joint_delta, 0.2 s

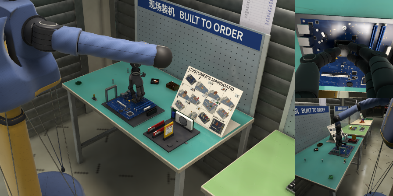R joints 76 52 -101 112 -71 -16 -116, 632 -291 45, 0 2 -100, -11 -99 -2, 15, tips 0 -18 176, 15 19 178, -15 19 178. Torso joints 840. Base. Camera -777 -1670 1309, 62 56 -54, 67 -74 1

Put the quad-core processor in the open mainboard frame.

R497499499497503498497486t500509497i500493497m500495498 B500500500
